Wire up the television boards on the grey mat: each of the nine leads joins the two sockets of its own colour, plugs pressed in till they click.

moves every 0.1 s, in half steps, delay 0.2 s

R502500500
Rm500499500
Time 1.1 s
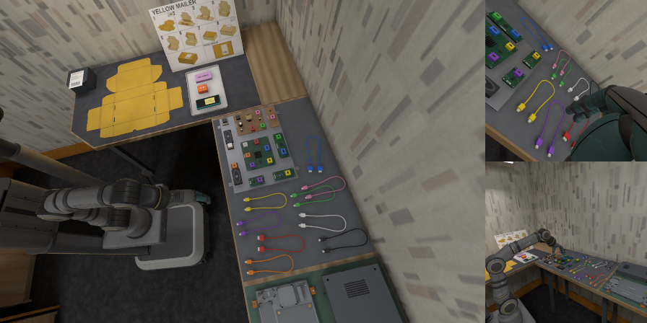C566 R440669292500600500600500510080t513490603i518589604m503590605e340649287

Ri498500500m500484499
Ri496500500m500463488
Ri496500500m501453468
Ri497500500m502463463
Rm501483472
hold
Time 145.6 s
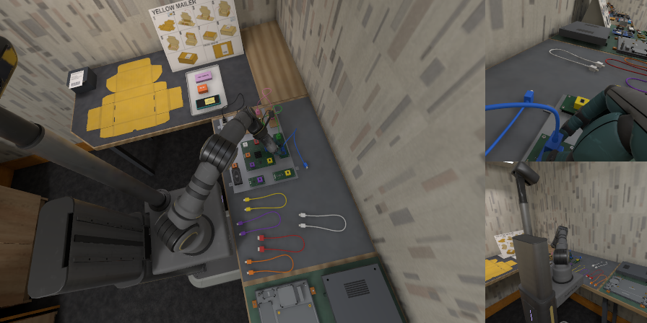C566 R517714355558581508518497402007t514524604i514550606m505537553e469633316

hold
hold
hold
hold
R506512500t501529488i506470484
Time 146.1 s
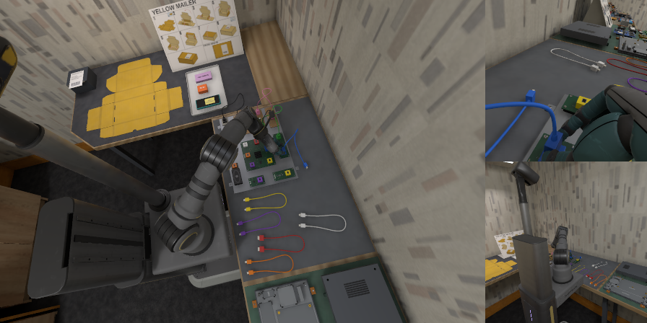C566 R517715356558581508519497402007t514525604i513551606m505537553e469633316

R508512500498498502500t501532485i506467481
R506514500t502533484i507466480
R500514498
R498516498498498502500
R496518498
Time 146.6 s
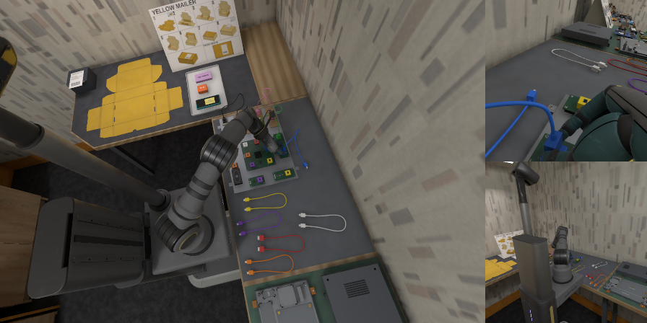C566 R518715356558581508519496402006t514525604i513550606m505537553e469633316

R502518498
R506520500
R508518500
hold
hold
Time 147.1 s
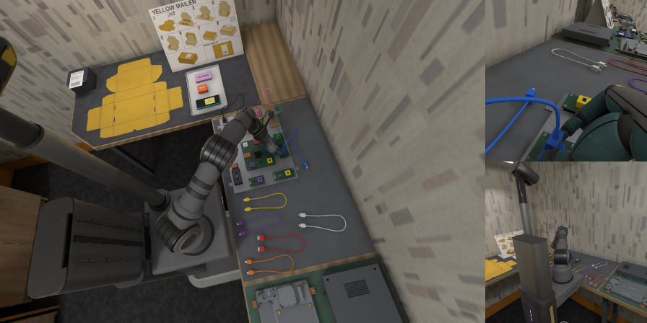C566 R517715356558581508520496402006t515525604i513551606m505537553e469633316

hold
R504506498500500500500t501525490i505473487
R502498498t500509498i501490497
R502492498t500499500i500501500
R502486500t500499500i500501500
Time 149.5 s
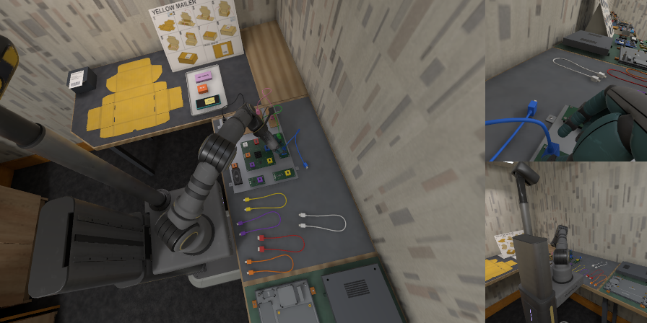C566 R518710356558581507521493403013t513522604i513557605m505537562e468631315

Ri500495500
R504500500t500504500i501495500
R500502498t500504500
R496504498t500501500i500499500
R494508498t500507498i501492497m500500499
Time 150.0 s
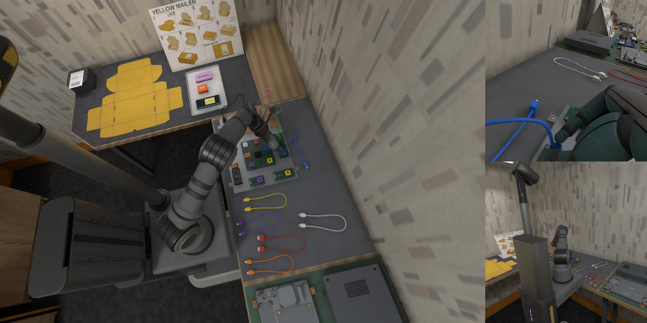C566 R519710356557582507521493403003t512527604i513549606m505537562e468631315

R496510498t500514495i502485494m500500497
R498514498t502520491i504479490
R500518500t502523490i505477489m500500497
R500520500m500500497
R500524502
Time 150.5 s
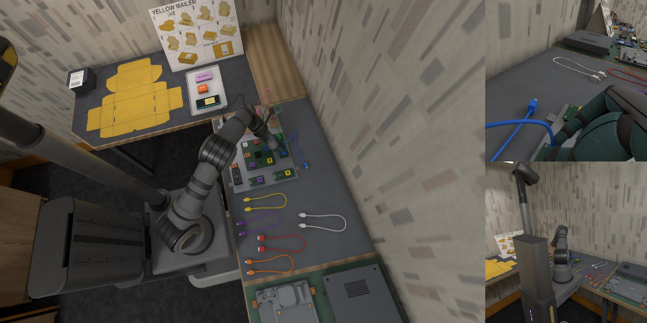C566 R518710356557582507521493403000t514529604i514547605m506537560e468631315

R500526502t500520492i504479490m500500497
R502528502t500517493i504482491
R502528502t499514495i503484493m500500497
Rt499512496i502485494
Rm500500498
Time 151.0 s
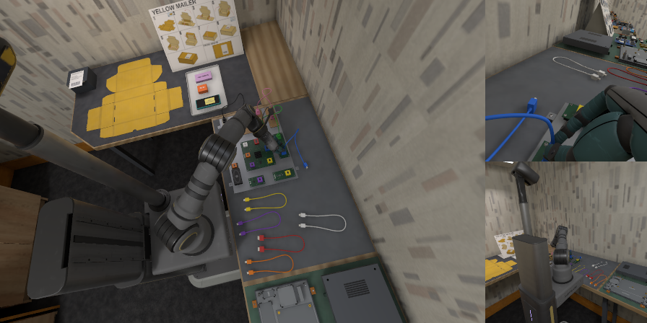C566 R518711356558581507521493403000t515530604i514548606m506537556e468632316

Rt498514494i502482492m500501498
hold
hold
R504508500t498511496i502484494
R502496500t497501499i500496498m500500503
R498492498500500500500t497489501i499509500m500497506
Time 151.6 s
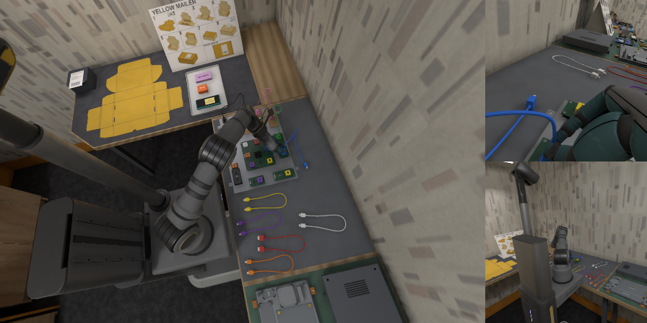C566 R517712356558581506521493403000t516531604i514549606m506538553e468633316

R492488498t498485501i500514500m500499508
R482480498t497483501i499516500
R474474495t499490500i500509500m500501504
R468466493500498502500t500496500i500503500
R470458493496494504500
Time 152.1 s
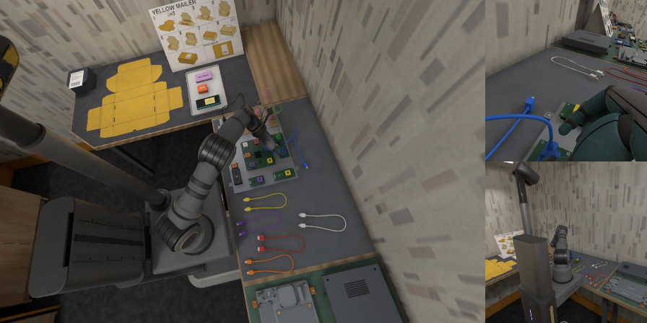C566 R516710356558581506521493403020t513517605i513562605m506537561e468631316

R480448491492488506500t500501500
R490440492486480508500t500501500
R504432492480472511500
R512426492476466513500
R518424491474464515500
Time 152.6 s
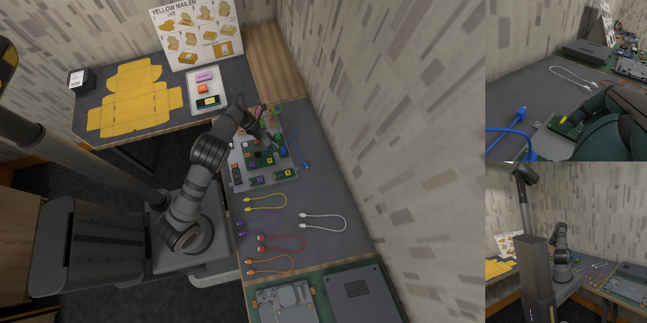C566 R511701355555583507529489405022t513515604i513563606m506537562e465624312

R520422491474462515500
R520422491472462517500
R522422491472460517500
R522424491472460517500
R524426491472460515500
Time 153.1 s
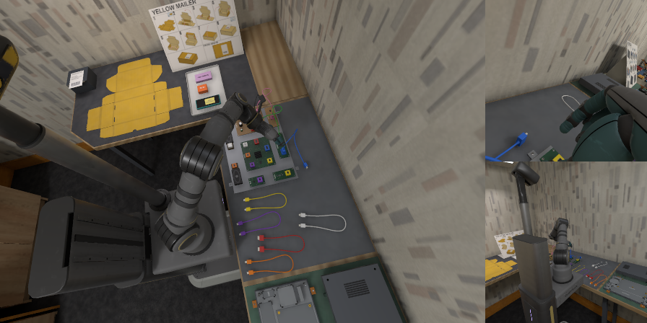C566 R514686354544590503553477418022t513515604i513563606m506537562e462615305

R530436489472460515500
R538448485472460515500
R549464479472462515500
R559478476472462515500
R563494474472462515500
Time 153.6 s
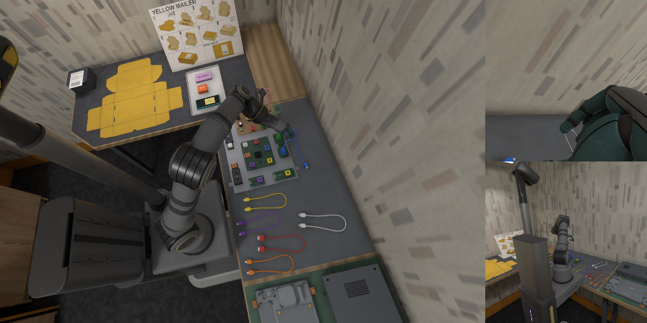C566 R519674351534594496575471441022t513515604i513563606m506537562e460609297

R563508476474460517500
R555524478474460517500
R545540481474460517500
R532556487472460515500
R524566491472460515500
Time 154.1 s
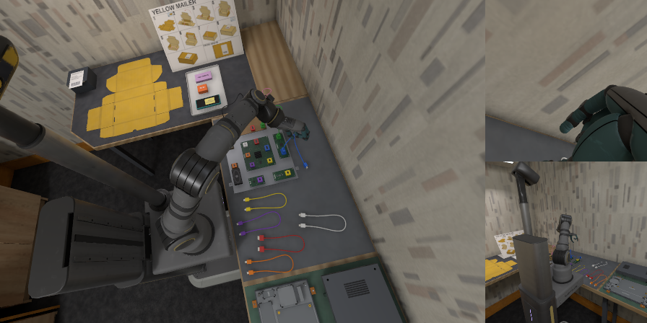C566 R530674347525596486591472469022t513515604i513563606m506537562e462608293

R520572493472460515500
R520574493474460517500
R518576493474462517500
R518576493474462517500
R518576493472460517500
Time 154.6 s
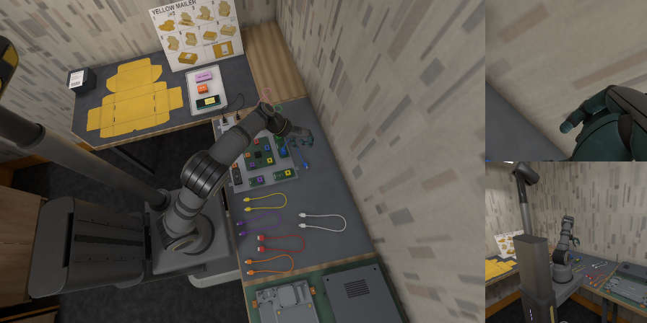C566 R535687345520594473598479500022t513515604i513563606m506537562e467611293

R518576493474460515500
R516576494474462515500
R514574494478466513500
R512568496482474511500
R508560496488480508500
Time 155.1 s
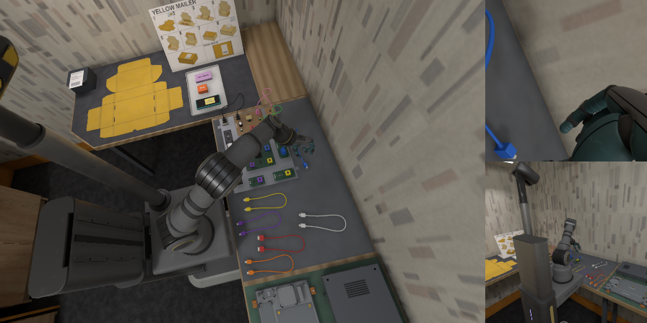C566 R538702343519590461596493529022t513515604i513563606m506537562e473616294

R506546496
R502532498496494502500
hold
R500508498
hold
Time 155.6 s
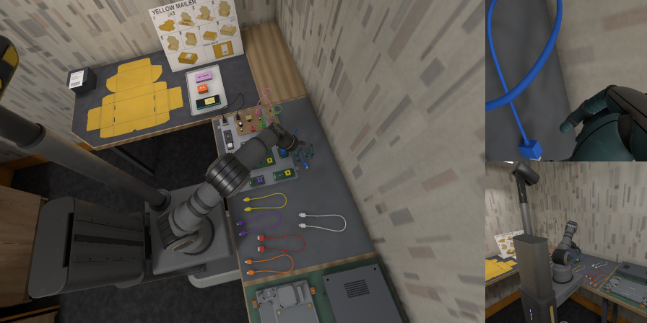C566 R540713343519588456592499539022t513515604i513563606m506537562e477622296

hold
hold
R500518496502500500500t500503500i500497500
R502536494t500505500i500494500
R502544492
R502540494502500500500t500504500i500494500
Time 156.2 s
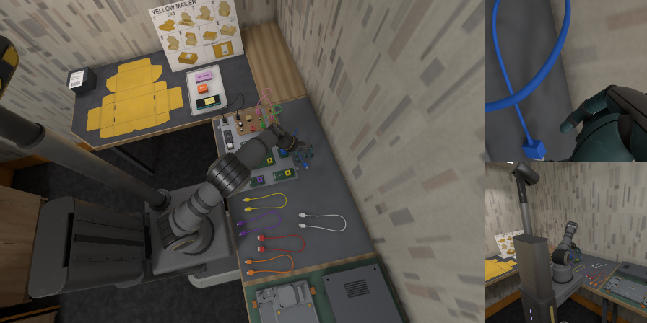C566 R540714343519588456592500539021t513516604i513563606m506537562e478623296

Rt500504500i500494500
R500512498t500504500i500494500
Rt500504500i500494500
Rt500504500i501494500
Rt500504500i501494500
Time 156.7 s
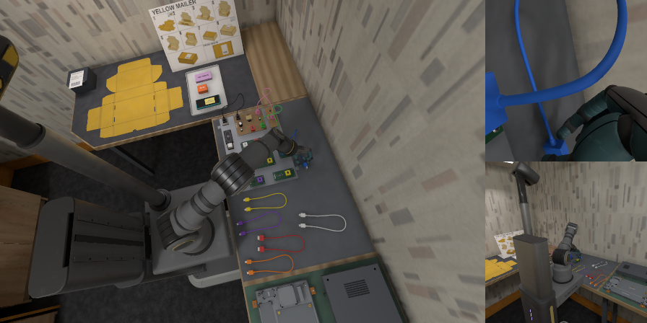C566 R540720342519588457592499539010t513522604i513554606m506537562e480626298

Rt500505500i501493500
Rt499505500i500494499
Rt500502499i500496498
Rt500506498i501492497m500500499
Rt501511496i502488495m500500497
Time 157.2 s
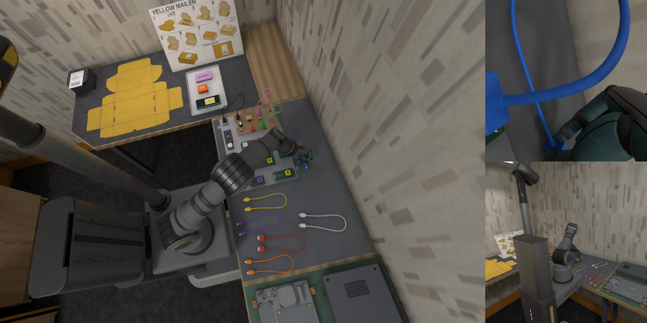C566 R540721342519588457592499539003t513527605i514547606m506537562e480626298

Rt501513496i502488495
Rt501513496i502487495m500500497
R500496498t502517494i503484493m500500497
R500488498t502518494i503483493
R500476498502502498500m500500497
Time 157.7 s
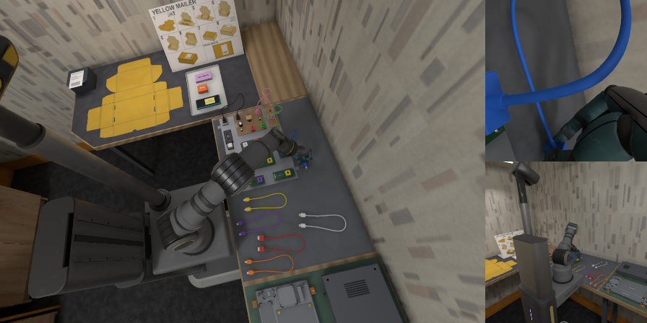C566 R540721342519588457592499539001t512527604i514546605m506537559e480626298

R496464500506502496500
R492452502512504490500
R486444504518506485500t503517494i502482492m500500498
R480442503527508481500
R476442505533508479500
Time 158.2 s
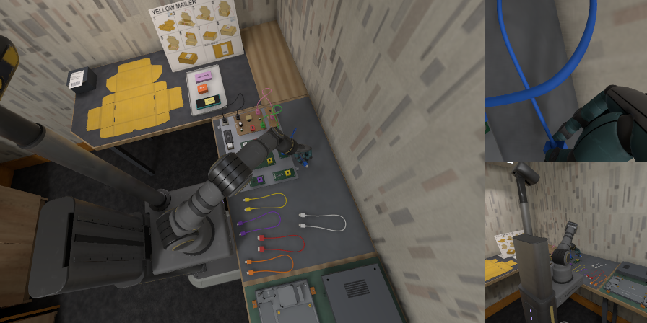C566 R539716342521589459592496538001t512528604i515546606m506537555e478623296

R474444505539508479500m500501498
R474446507543506479500
R474446505545504481500
R474446505546502485500
R474446505548500489500
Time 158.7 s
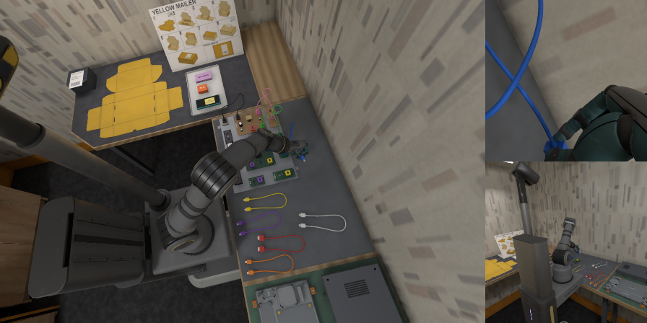C566 R535705344532592477592476530001t512528604i514546606m506538553e471614293

R474448505548498493500
R474454507550496495500
R470460507550494499500
R466470511550492503500t504517494
R458480513548490507500
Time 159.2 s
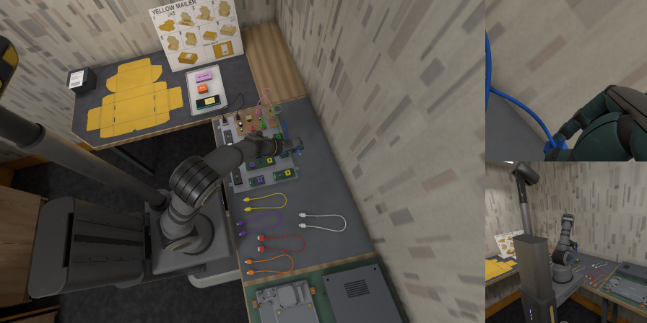C566 R530695347539592508589460520001t512528604i514546606m506538552e463606287

R454490517548490513500
R451496519548488515500
R449500521545488519500
R449502521545488521500
R449502521543488525500
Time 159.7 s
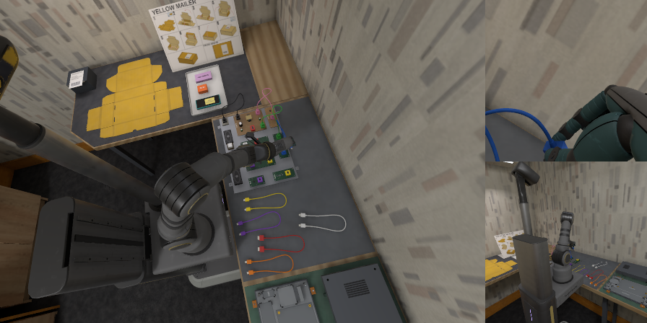C566 R522690351534586539590459512001t513528604i514546606m506538552e458603282

R451504521541488527500
R455510519539486529500
R461520519537486531500
R466530515535486533500
R472540513533486535500
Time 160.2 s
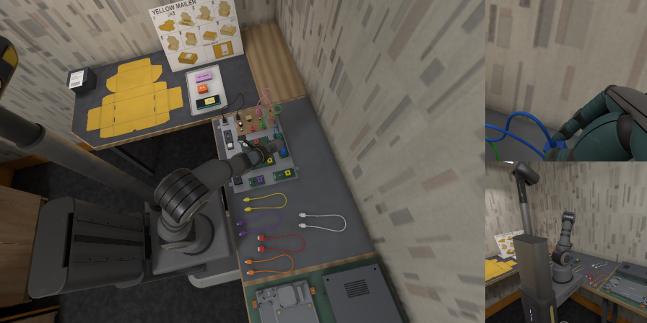C566 R511691356516574565595471509001t513528604i514546606m506538552e459603279

R476546511531486537500
R478550511529488537500
R482552509525488533500
R484554506521490527500
R490552504515492518500
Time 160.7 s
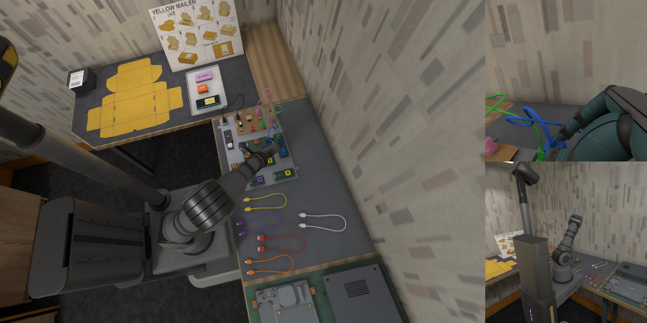C566 R505698359494559580599491514001t513528604i514546606m506538552e472610274

R494550502510496512500
R498542500t504518493
R500532500
R500520498
hold
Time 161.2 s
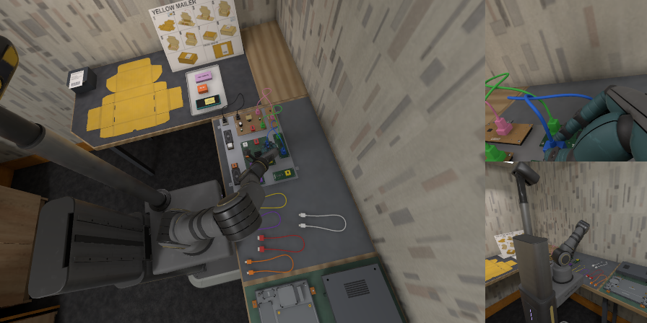C566 R502708361483549586598503518001t513528604i514546606m506538552e484621272

hold
R500500500
Rt501516494
hold
hold
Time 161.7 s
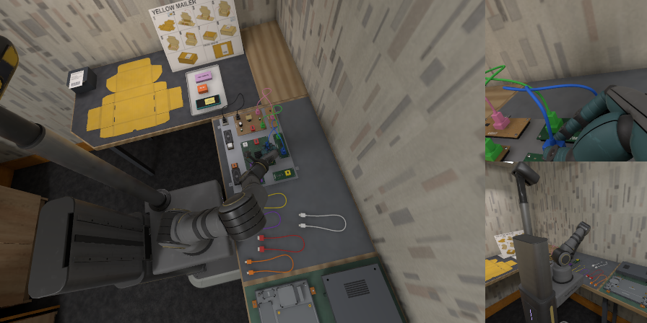C566 R502711361483549586598503518001t515528604i514546606m506538552e486624272

hold
R500502498498498492500
R498504498496498484500
R498506498495498476500
R498506498495498476500
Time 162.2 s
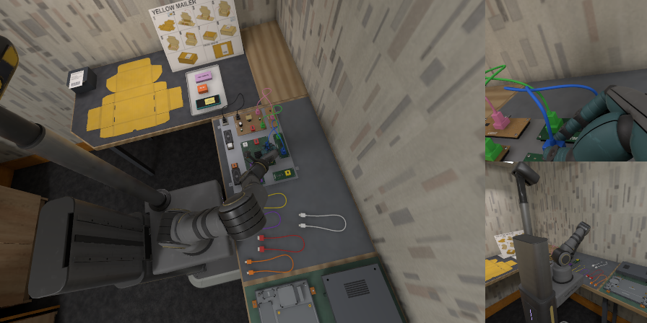C566 R502711361483549585598501518001t515528604i514546606m506538552e486624272

R498508498497498482500
R498508498
R500508498
R500508500
hold
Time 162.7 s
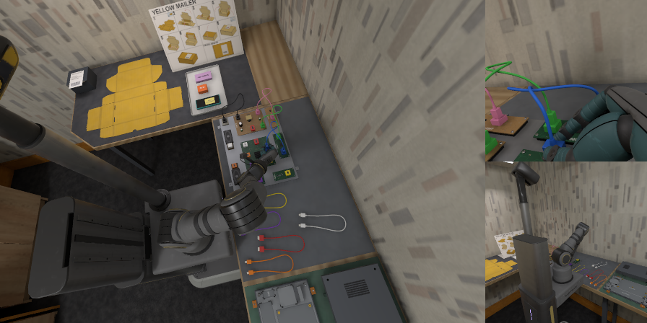C566 R502712360489553584597489520001t515528604i514546606m506538552e486625275

hold
Rt500516494
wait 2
R500502498488498496500t500520492i504478489
R500502498478494491500t500521491i504477488
R498502498473490481500
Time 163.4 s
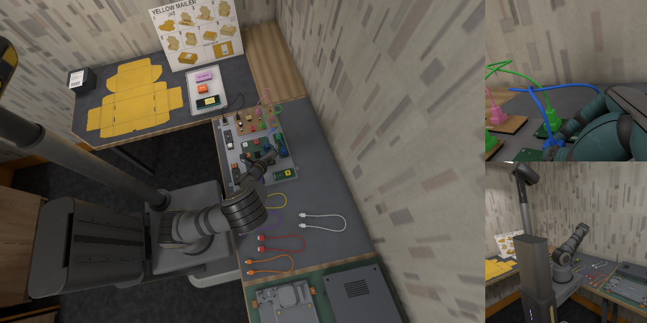C566 R502713360489553584597489520001t515528604i514546606m506538552e487626276

R496504498471488475500
R496504498469490475500t499521491
R496504500467494481500
R500506500468498493500
R502506500470504505500
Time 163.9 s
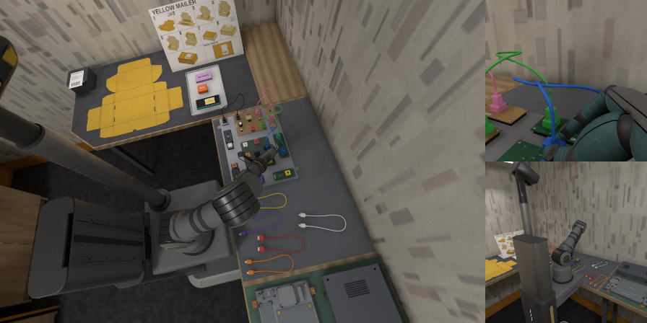C566 R501713360492567574594481528000t516529604i514546606m506538552e482620279

R506506500472506515500t498519492i505476488
R506506500473508519500
R504508500482508517500t496519492
R502508498488506514500
R498510496496500500500
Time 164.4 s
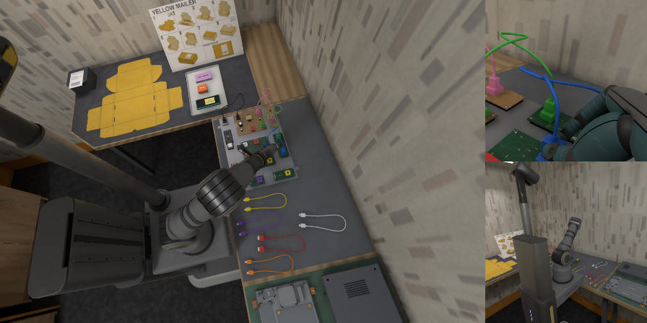C566 R502713360491580560595488530000t517530604i513546606m506538552e475614283

R496510496500494486500
R494510496502492484500t495519492i505475487
R496510496502494488500
hold
hold
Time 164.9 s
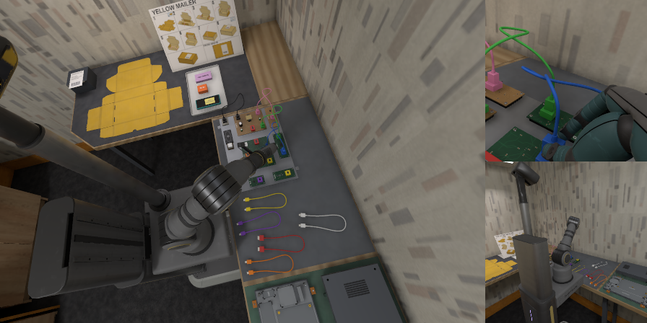C566 R502714361492581557595488530000t517530604i513546606m506538552e474613285

Rt494519492
hold
R498510494498500498500t495527487i506467480
R496512494500500488500t496528485i507466477
R498512492500500490500t496529485i507465477
R500514492498500504500
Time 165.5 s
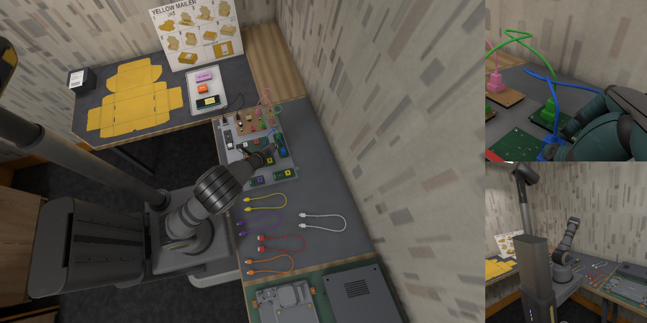C566 R501714361494581558594484531000t517530604i514546606m506538552e474613285

R504514494494500516500
R506516496493500524500
R502516496494500514500
R498518496498500498500t495528485
R494518496500500486500t501530484i507467478
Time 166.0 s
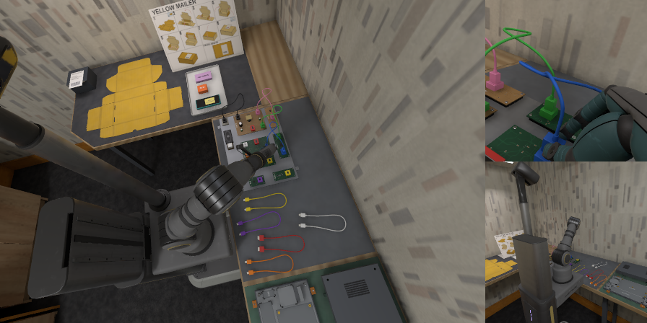C566 R502714360493581558594486531000t517530603i514546606m506538552e474613285

hold
hold
hold
R498510496t499529485i507466479
hold
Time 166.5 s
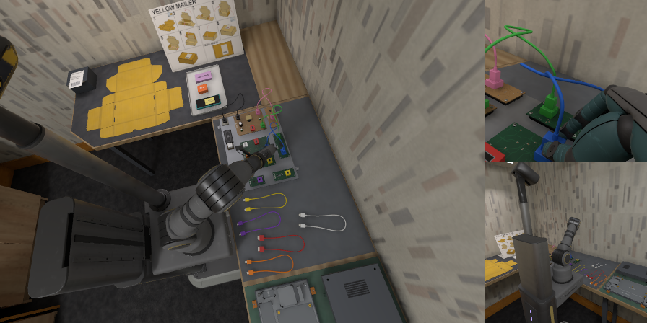C566 R502715360496581558593482531000t518531603i514547606m506538552e475615286

Rt498522490i505473486
R500502498t499507497i501490496
R502494498500500500500t500499500i500500499
R502490496t500498500i500501500
R502488490t500498500i500501500
R502482482t500498500i500501500
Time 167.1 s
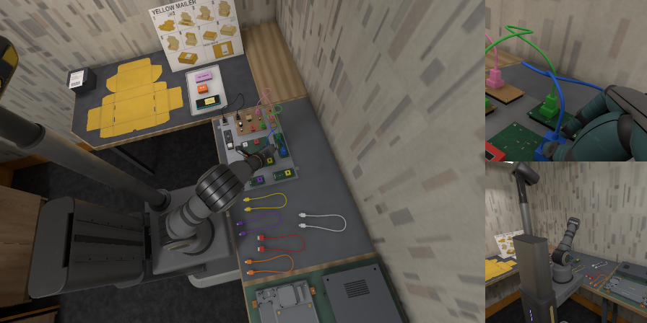C566 R501715360496582558593482531001t518530603i513549606m506538552e475614286

R503476472t499495500i500506499m500500501
R503462466t497488501i500513499m500500502
R503446466t496485501i500516498m500499506
R503424472t496490501i500510500m500498507
R503402478m500499506
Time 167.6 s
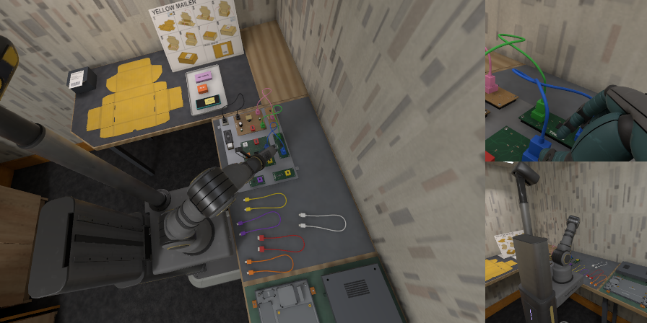C566 R502710356497581558593481531014t517522604i513558605m506538554e472611283

R502382488t498499500m499500504
R500370492m499500503
R500374496
R500386496m500500501
R502412496
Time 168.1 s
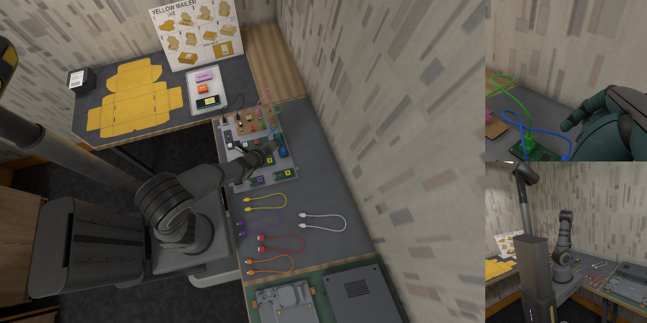C566 R502689353496581559593481532024t513514604i513565605m505536562e451599276

R502436498
R502464498
hold
hold
hold
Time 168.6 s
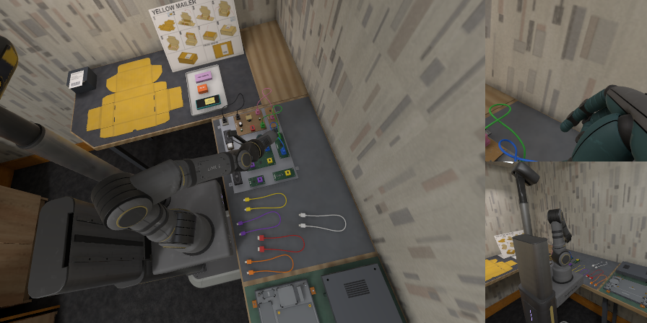C566 R502675352497582558593481531024t513514604i513565605m505536562e431597276

R502498498
hold
hold
hold
R500500500
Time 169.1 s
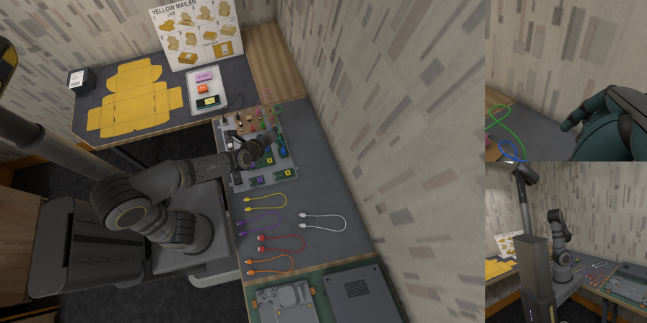C566 R502674352497581558593481531024t513514604i513565605m505536562e431597275

R500498504504500502500
R496494512510502506500
R491488522520502511500
R487480532528504515500
R487474542539506519500
R487464548547510523500
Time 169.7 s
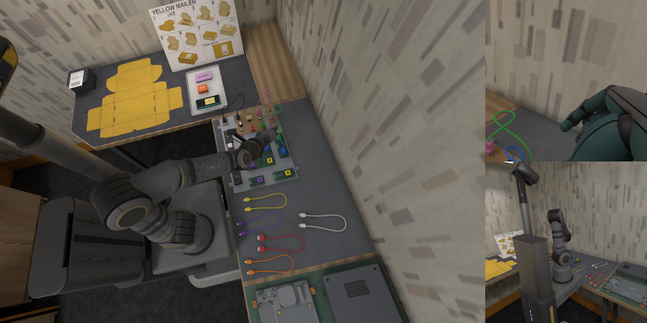C566 R501673355494578563594483530024t513514604i513565605m505536562e431597275

R491456552557514528500
R497448550563520530500
R507442542571526532500
R519438531575534532500
R534440515577542532500
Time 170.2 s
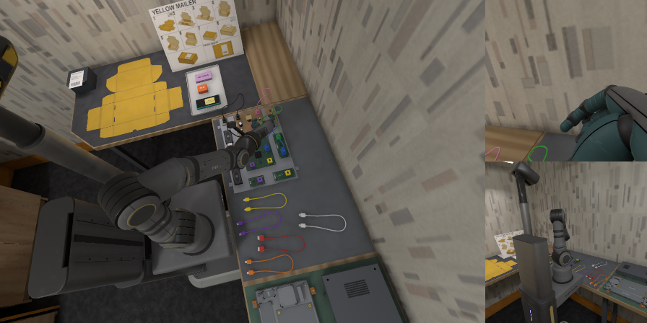C566 R498664365490550586598491517024t513514604i513565605m505536562e435597276

R546448495577552532500
R559462472573562530500
R574482444563574528500
R586504418545586521500
R597528391520598515500
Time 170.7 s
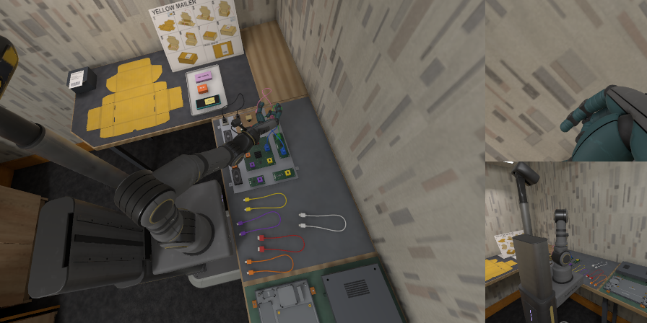C566 R507652367515500599598512485024t513514604i513565605m505536562e443597277

R604554367486608514500
R600580345453610523500e566524514
R581602332429608542500e570528508
R549620327416600564500e572532500
R509632332412588588500e570534496
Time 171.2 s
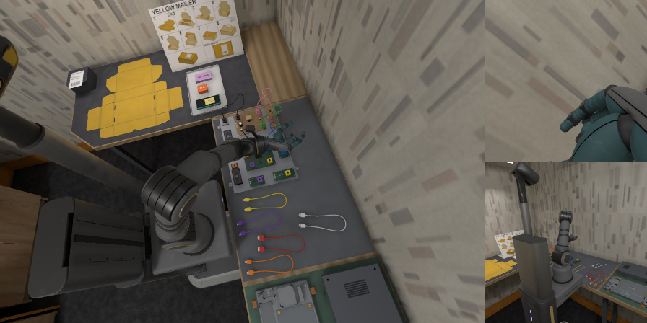C566 R527660343574503567566519427024t513514604i513565605m505536562e453600280

R468636347417576608500e568536494
R432630368427562622500e564538492
R401616395440548632500e562538490
R380598423454536639500e556538488
R371576448470526639500e550536487
